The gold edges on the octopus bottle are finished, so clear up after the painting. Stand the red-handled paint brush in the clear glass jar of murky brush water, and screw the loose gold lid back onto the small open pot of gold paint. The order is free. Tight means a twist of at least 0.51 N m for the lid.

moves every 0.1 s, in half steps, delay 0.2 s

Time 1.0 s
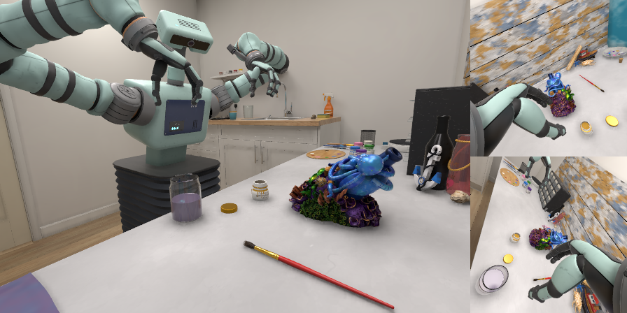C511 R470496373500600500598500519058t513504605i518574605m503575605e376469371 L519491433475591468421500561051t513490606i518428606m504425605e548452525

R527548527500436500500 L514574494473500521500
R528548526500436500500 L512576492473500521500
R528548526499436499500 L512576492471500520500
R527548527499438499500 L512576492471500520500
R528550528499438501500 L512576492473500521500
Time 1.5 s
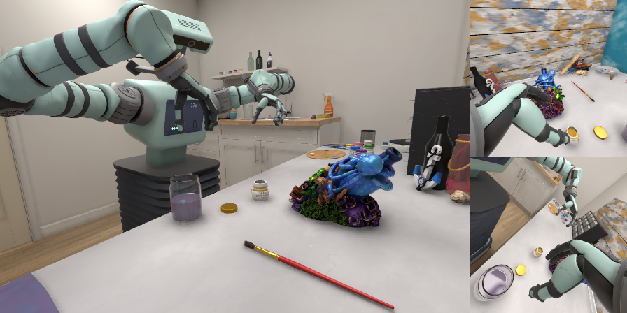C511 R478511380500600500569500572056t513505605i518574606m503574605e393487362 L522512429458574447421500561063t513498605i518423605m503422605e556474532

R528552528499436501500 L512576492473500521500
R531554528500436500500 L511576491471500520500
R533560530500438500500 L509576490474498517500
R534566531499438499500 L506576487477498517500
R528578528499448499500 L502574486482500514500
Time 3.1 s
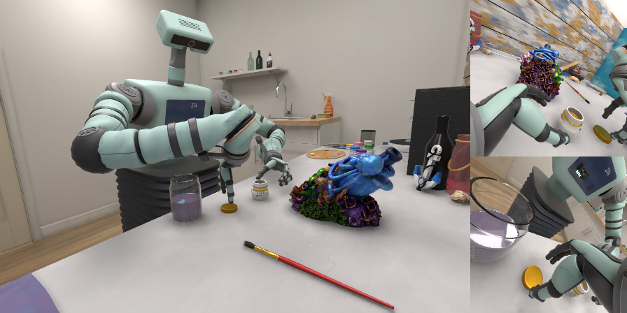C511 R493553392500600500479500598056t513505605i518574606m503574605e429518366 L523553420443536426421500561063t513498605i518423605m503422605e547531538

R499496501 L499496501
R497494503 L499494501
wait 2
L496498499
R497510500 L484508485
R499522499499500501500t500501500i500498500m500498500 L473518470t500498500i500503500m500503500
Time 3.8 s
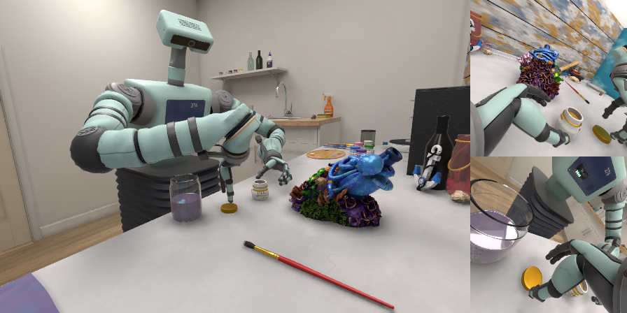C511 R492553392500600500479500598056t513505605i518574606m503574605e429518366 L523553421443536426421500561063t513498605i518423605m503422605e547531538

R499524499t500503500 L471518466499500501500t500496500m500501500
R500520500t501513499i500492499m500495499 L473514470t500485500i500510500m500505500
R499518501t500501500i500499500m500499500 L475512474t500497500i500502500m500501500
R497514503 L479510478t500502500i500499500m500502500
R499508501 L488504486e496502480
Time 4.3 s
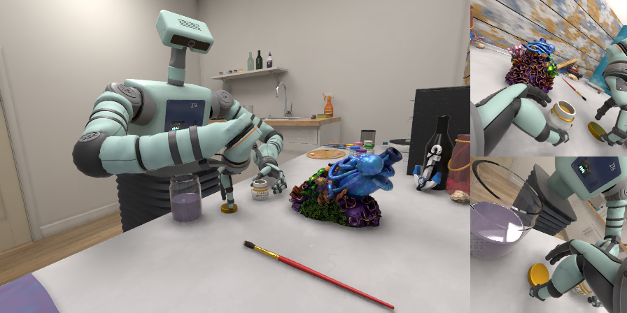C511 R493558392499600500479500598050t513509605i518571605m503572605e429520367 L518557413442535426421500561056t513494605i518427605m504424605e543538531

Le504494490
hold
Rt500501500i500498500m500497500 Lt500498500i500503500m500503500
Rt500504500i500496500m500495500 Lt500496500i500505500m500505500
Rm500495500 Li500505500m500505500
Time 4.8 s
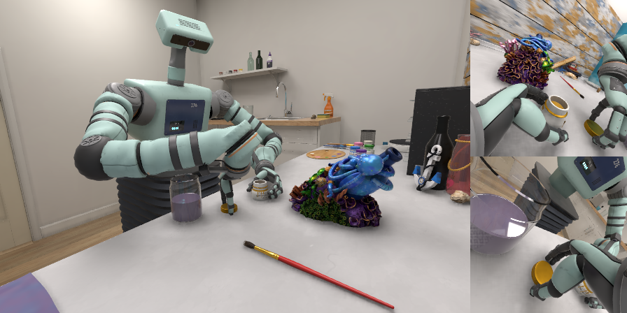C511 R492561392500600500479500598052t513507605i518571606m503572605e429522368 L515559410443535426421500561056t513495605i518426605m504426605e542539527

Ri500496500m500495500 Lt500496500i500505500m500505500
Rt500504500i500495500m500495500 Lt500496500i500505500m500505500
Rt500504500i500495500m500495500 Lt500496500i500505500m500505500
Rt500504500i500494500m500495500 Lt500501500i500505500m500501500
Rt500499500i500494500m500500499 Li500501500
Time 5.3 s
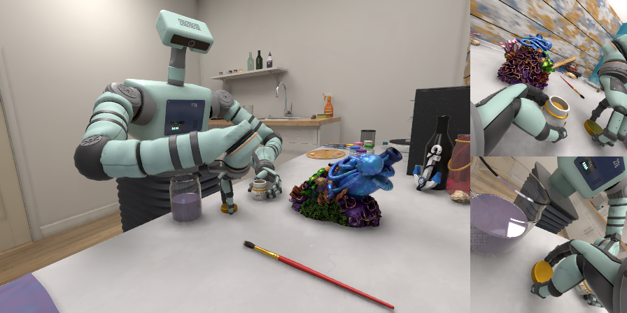C511 R492561392500600500479500598041t513511605i518566606m504565605e429522368 L515559410443535426421500561045t513491605i518433605m504432605e542539527

Rt501512498i500493498m500496498 Lt500488499i500507499m500504499
Rt502525494i499486496m500493497 Lt501474495i500514497m500509498
Rt503535489i499481494m500489497 Lt503466491i499520495m500512497
hold
R499496501i499479494m501488497 Lt503467490i499522494m500515496
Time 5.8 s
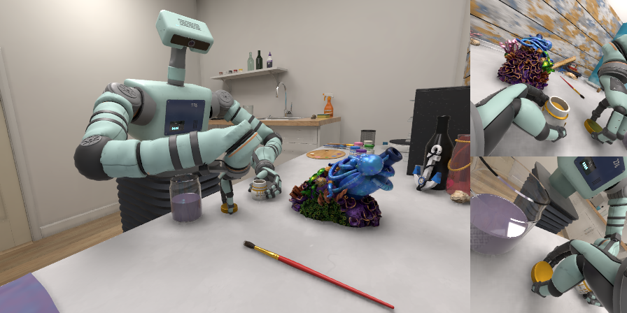C511 R492561392500600500479500598036t513513605i518561605m503562604e429522368 L515559410443535426421500561041t513489605i518436605m504434605e542539527

Lt502468491
hold
R499492501 Lt502468490
R499470501 L499498501
R500446503 L499500501
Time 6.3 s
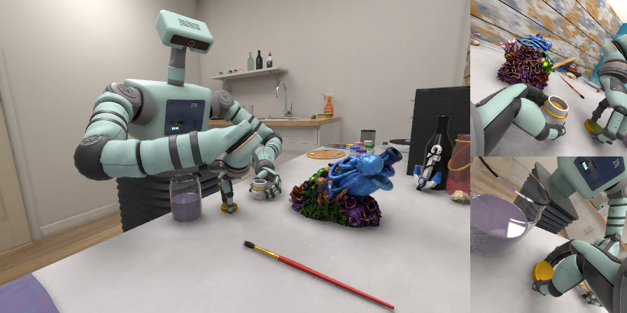C511 R492561392500600500479500598035t513515604i517562605m503562605e429522368 L515559410443535426421500561039t513487605i518437605m503435605e542539527

R509428511 L499502501
R524426521 L499504501
R544450537
R563478552
R569494557e577510537
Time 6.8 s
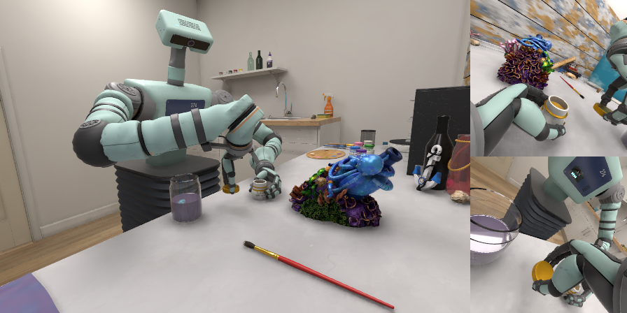C511 R495547394500600499479501598035t513515604i517562605m503562605e432513366 L515559410443535426421500561039t513487604i518437605m503435605e541540527

R568498556
R552500544 L499502501
R533500530
R516498518
R506498508
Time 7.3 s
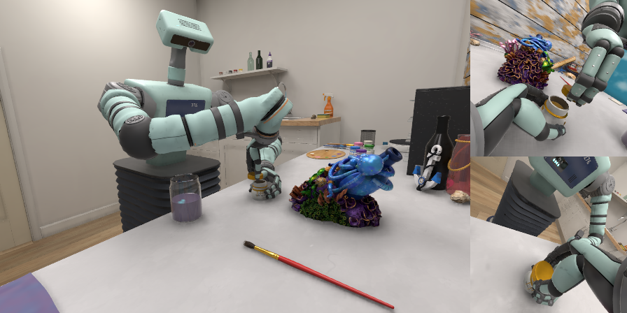C511 R512545407499600500479500598035t513515604i517562605m503562605e450513374 L515559410443535426421500561039t514487604i519437605m503435605e541540527

hold
Rt501532489m500487496
hold
hold
R499508501
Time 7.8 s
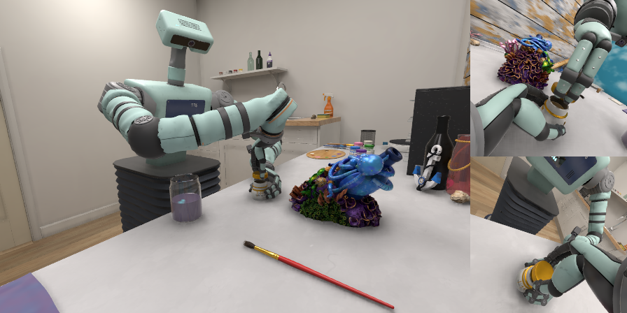C511 R514545410499600500479500598035t513515604i517562605m503562605e452513376 L515559410443535426421501561039t514487604i519437605m503435605e541540527

R499520504
R497518503
R497510500
R499508501
R499508501
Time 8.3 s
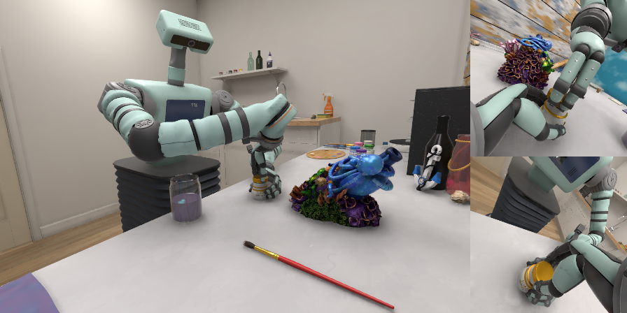C511 R514548410499600500479500598035t512515604i517561605m502562605e452515377 L515559410443535426421501561039t514487604i519437605m503435605e541540527

R499506499
hold
Lt502467489i498523493m501515496
R499502499
hold
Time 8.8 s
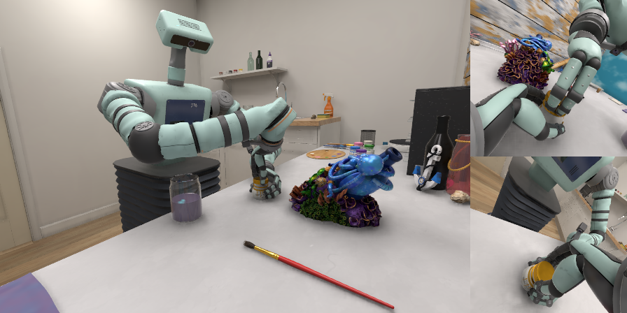C511 R514550410500600500479500598034t511515604i517561605m502563605e452516377 L515559410443535426421500561036t514485604i518438605m503436605e541540527

R499502499499502499500
R499502499499532499500
R499502499500574500500t504531490
R500500497500600500500
R498500496499606499500e430534479
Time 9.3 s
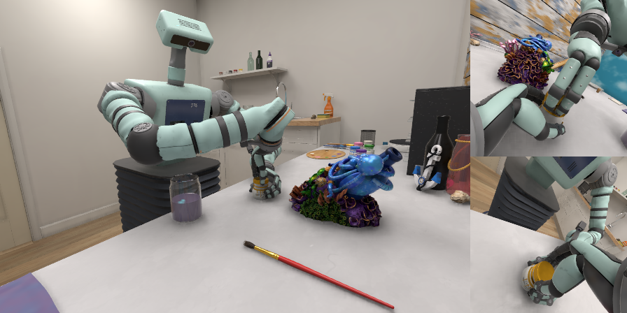C511 R514550411500600500488500599034t511515604i517561605m502563605e450518376 L515559410443535426421501561037t513486604i517438605m504436605e541540527

R498500496499606499500
R500500497499606499500
R499502499499606499500e463510493
R499502499499606499500
R499502499500608500500
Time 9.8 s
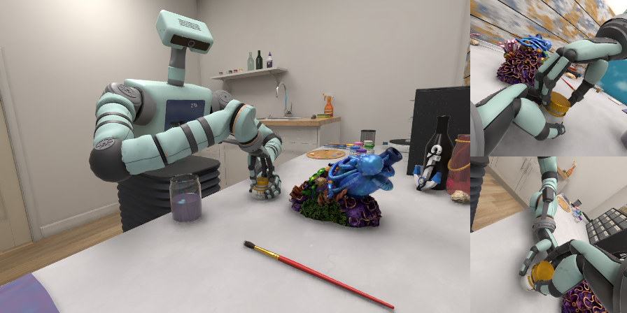C511 R515550411500600500568500573034t512515604i517562605m502563605e433524370 L515559410443535426421501562037t514486604i517437605m504435606e541540527

R499502499500608500500e526508513 L502502504
R499502499500606500500
R499502499497606500500
R499502499497608500500
R499502499499606501500e579468529 Li499525493m500516496
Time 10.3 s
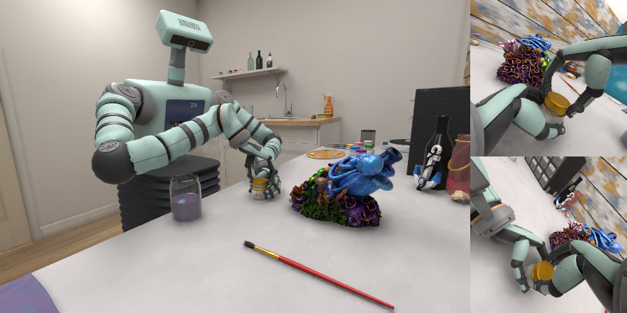C511 R515550411500600501596500473034t512515604i517562605m503563605e436526372 L515559410443535426421501562037t513486604i517438605m504436606e541540527

R499500499497574500500
R499498499497532500500
Lt503464488i499525492m500516495
hold
hold
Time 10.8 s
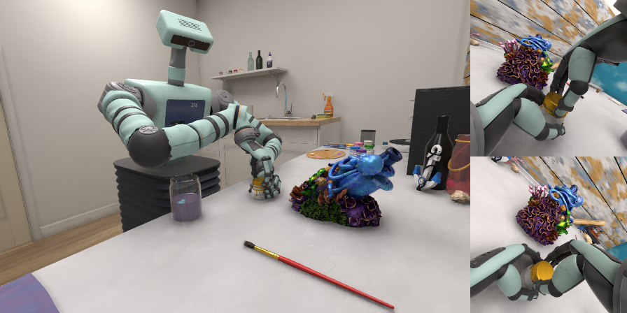C511 R516550411500600500554500416034t513515604i517561605m503562605e451519378 L515559410443535426421501562037t513487605i518438606m504436606e541540527

hold
R499498501
hold
hold
hold
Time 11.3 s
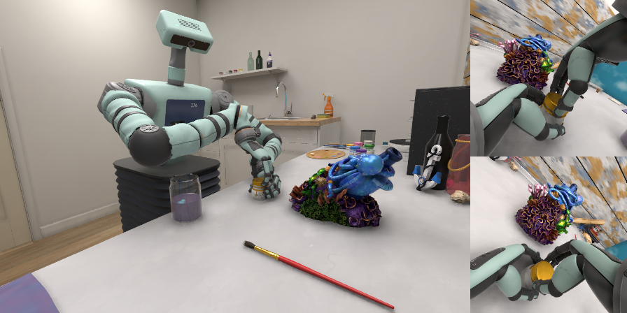C511 R516550411500600500553500415034t513515604i517561605m503562605e452518378 L515559410443535426421501562037t513487605i518439606m504436606e541540527

R499496501t500531490
hold
hold
hold
R497498500t500522494i500485496m501490497
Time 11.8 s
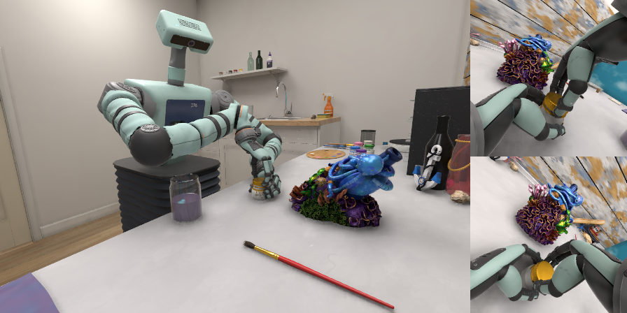C511 R516550411500600500553500415034t513515604i517561605m502562605e452518378 L515559410442535426421501562037t513487605i518439606m504436606e541540527

Rt500507499i500495499m500497499
Rt500499500i500501500m500501500
Rt500499500i499502500m500502500
Rt500499500i499502500m500502500
Rt500498500i500502500m500502500
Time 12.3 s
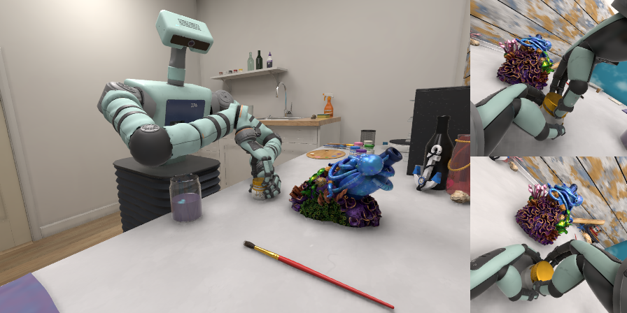C511 R516550411500600500553500415037t513513604i518562605m502563605e452518378 L515559410443535426421501561037t513487605i518439606m504436606e541540527

Rt500494500i500506500m500506500
Ri500507500
Rt500497500i500504500m501503500
R499496501t499500500
R499496501500490500500t500498500i501502500m501503500
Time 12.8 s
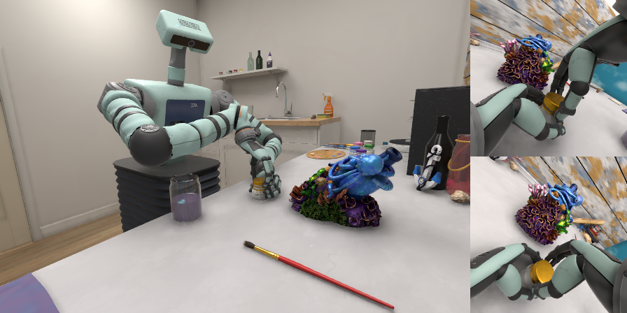C511 R516551411500600500553500415048t513508604i517569606m502569605e452518378 L515559410443535426421501561037t513487605i517439606m504437606e541540527

R496498502500454500500
R494500500500420500500
R494500497500406500500i500501500
R497498500500402497500
R496498502500400497500
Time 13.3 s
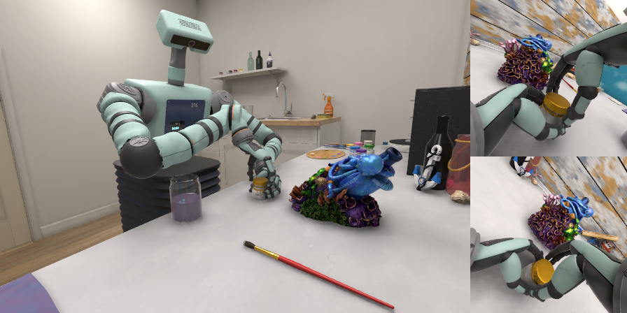C511 R515551411499600500577501436053t513506604i518572606m504572605e444526377 L515559410442535426421500562037t513487605i517439606m504437606e541540527

R496498502500400500500
R497496500501400501500
R497496500503402500500e490494493
R499496499503402500500
R499498499503402500500
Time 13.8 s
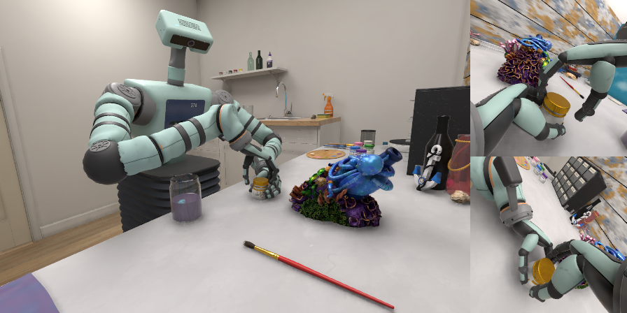C511 R514551411499600498597502524054t513506604i518572606m503572605e431525370 L515559410443535426421500561037t513487605i517439606m504437606e541540528

R499498499501402501500e545492513
R499496499501402501500
R497496500501402501500
R499496501501408501500
R500496500500438500500
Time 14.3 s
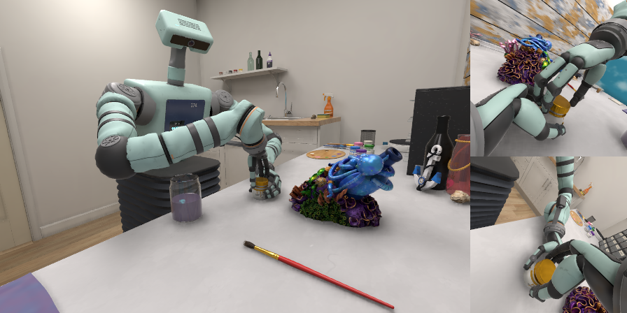C511 R514551410500600499539501592054t513506604i518572606m504572605e439522372 L515559410443535426421500561037t514487605i517439606m504437606e541540527

R500496500499472501500
R497496500499490501500
hold
hold
hold
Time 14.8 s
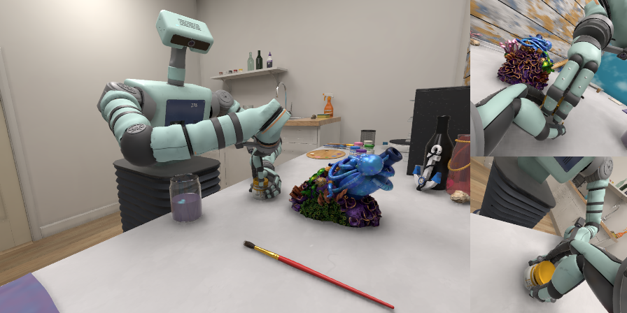C511 R514551410500600500491500600054t513506604i518572606m504572605e448517375 L515559410443535426421501561037t514487605i517439606m504437606e541540527

R499498501
hold
hold
hold
hold
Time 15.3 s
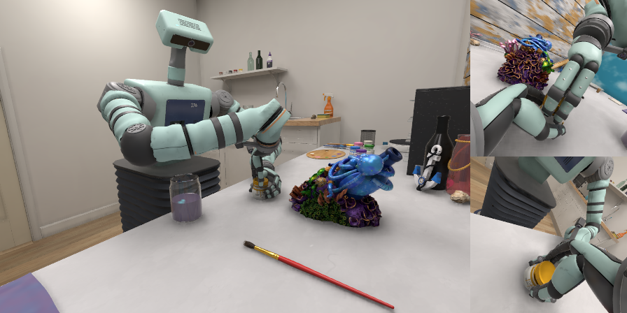C511 R514551410500600499491501600054t513506604i518572606m504572605e449517375 L515559410443535426421501561037t514487605i517439606m504437606e541540528

hold
hold
hold
hold
hold
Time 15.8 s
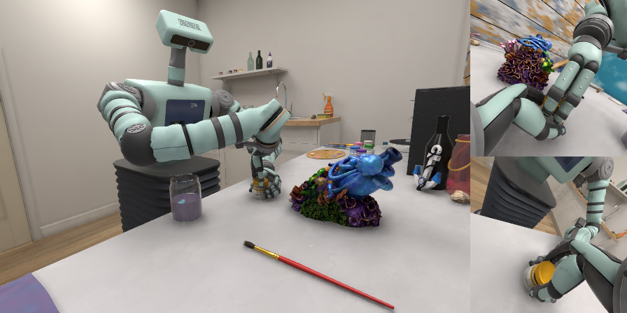C511 R514551410500600499491501600054t513506604i518572606m504572605e449517375 L515559410443535426421501561037t514487605i517439606m504437606e541540528

R503500500t500502500
R507502501t500508500i500496500m500498500
Rt500503500i500498500
R500498500t500505500i500496500m500495500
Rt500504500i500495500m500495500
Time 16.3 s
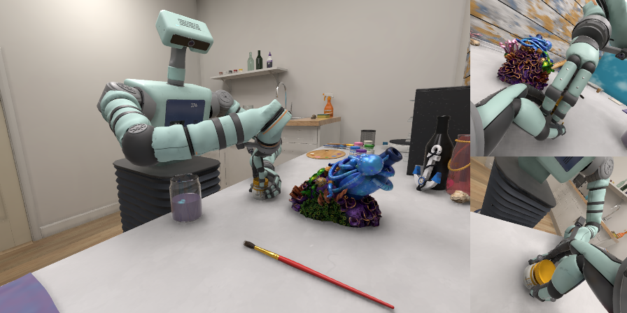C511 R515551410500600500491500600052t513508604i518572606m504572605e449517376 L515559410443535426421501561037t514487605i517439606m504437606e541540528

Rm500495500
Rt500504500i500495500m500495500
Rt500504500i500500499m500501500
Rt500504500i500501500m500501500
Rt500502500i500497500m500498500
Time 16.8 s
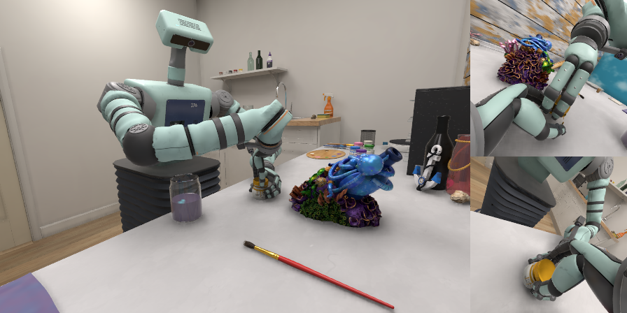C511 R515551410500600500491500600041t513513604i518567606m504567605e449517376 L515559410443535426421500561037t514487605i517439606m504437606e541540527

Rt501513497i500487498m500492498
Rt502524493i499479495m500488497
Rt503530490i499478494m500487497
R500498500500508500500
R500496503500542500500t502530489i499479494m501488497
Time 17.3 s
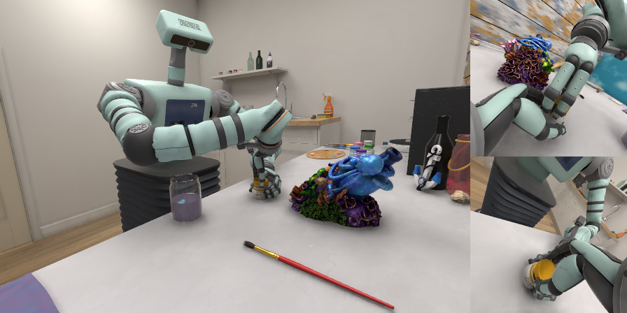C511 R515551410500600499491500600036t513517604i518565605m503566605e449518376 L515559410443535426421500561037t514487605i517439606m504437606e541540527

R499496504500580500500
R497496503500598497500e432532479
R499496501500600497500
R501496501501602499500
R503496503501602499500t506530489i499482495e461512492
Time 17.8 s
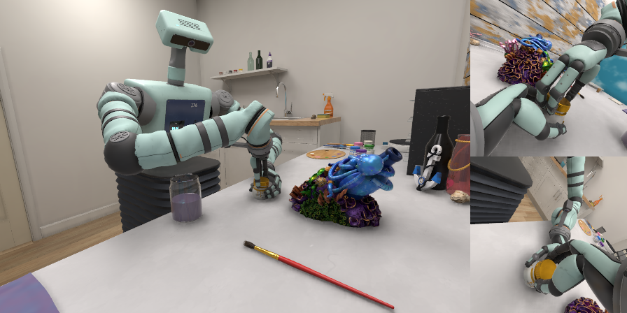C511 R515552410499600498532502595033t512518604i518562605m504564605e439522372 L515559410442535426421500562036t515487605i517438606m504437606e541539528

R503498503500602497500
R503496500500602497500
R503498500500602497500e518510510
R504498498500598497500t508531489m499487496
R504496498497576497500
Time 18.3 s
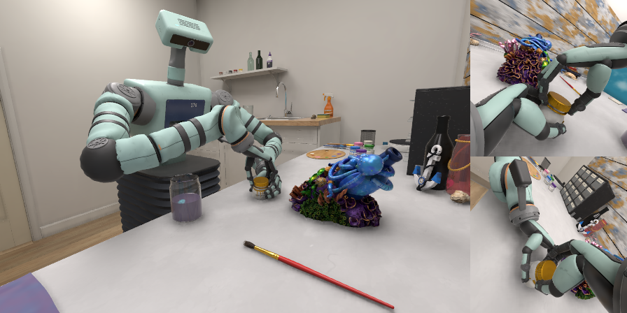C511 R515552411499600500598501519032t510517604i519560604m504565606e431523370 L515559410442535426421500562036t515486604i517438606m504437606e542539527

R503496497496554499500t511531489i497484496
R501496496497544500500
R498498496497540500500
R498498496496540502500
R498500496496538502500
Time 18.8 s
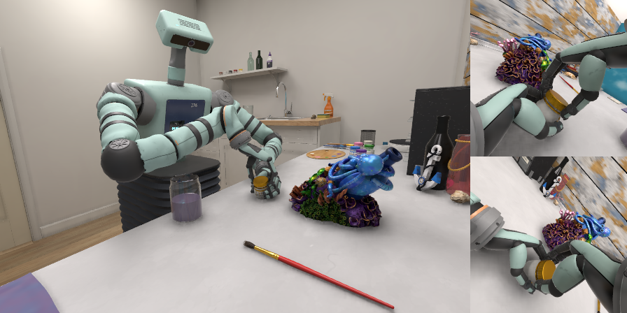C511 R516551411500600501590500456033t512517604i519561605m503565606e439525374 L514559409442535427422500562028t513480604i517440605m504440605e541540527

R498500496496526502500 L503498506500498500500i500521493m500508498
L503498506
hold
hold
hold
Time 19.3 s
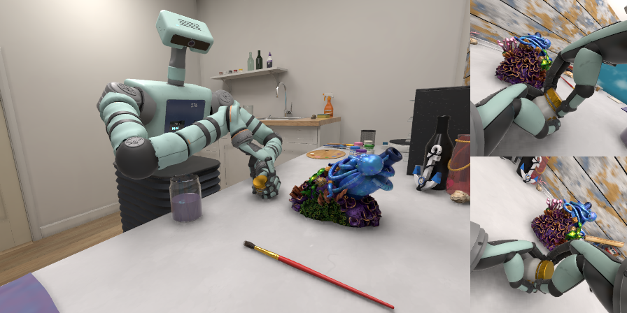C511 R516551411501600501576499435033t513517604i519561605m503565606e444524376 L514560410442536427422500562018t512476602i519443604m504446604e541539527

R499496501500500500500
Lt504474490i497522493m500508497
hold
hold
R499496501500500500500 L502498504
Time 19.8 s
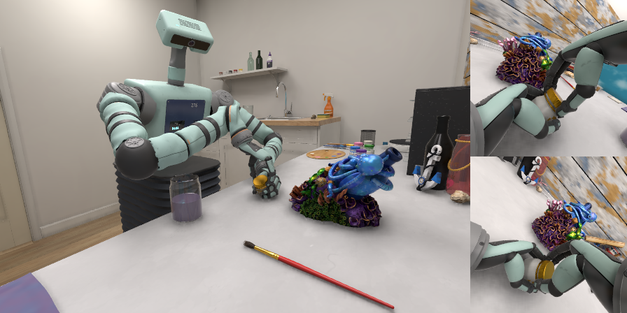C511 R516551412502600502577499436033t513517604i519561605m503565606e444525376 L515559410442536427422500562018t512476602i519443604m504447604e542539527

hold
hold
hold
Rt507530489i498482495m501485495
R499496501500500500500
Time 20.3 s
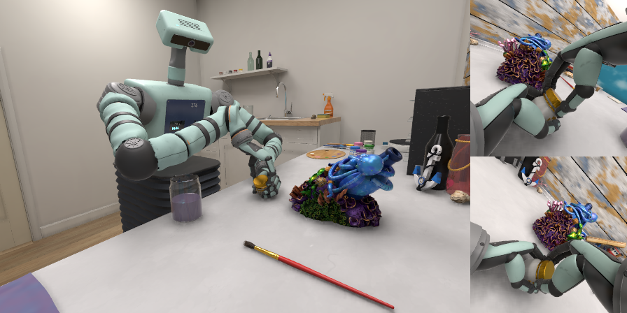C511 R516551412503600503577499436033t512517604i519561605m503566606e444525376 L515559410442536427422500562018t512476602i517443605m503447604e541539527

hold
hold
hold
Rt505521495i498488497m501490497
Rt501505499i500497499m500498499
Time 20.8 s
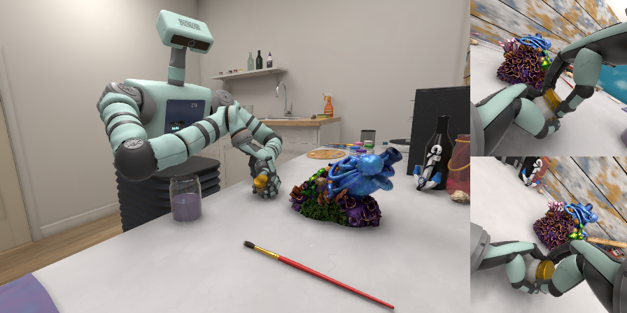C511 R517551413503600503577500437033t512517604i519561605m503565606e444525376 L515559410442535427422500562018t511476602i516443604m503447604e541539527

Rt500499500i500501500m500501500
Rt500499500i500501500m500501500
R497496500t501498500i499501500m500501500
Rt501498500i499502500m500502500
Rt501492500i499507500m500506499
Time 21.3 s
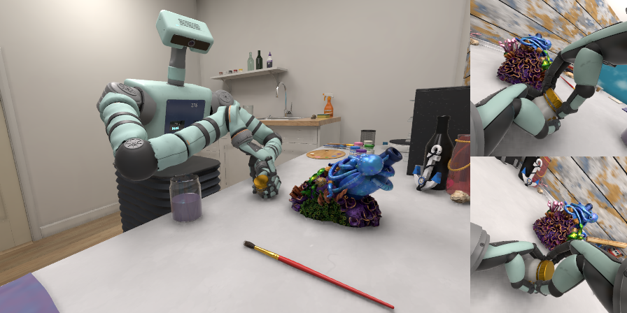C511 R517551412503600503577500437037t512516604i519563605m503568606e444525376 L515559410442536427421500562018t512476602i516443604m504448604e541540527

Rt500493500i499508500
Rt500495500i499507500m501502499
Rt500499500i499502500m501498500
R497498500496490504500t500497500i500501500m501500500
R494500495492456506500
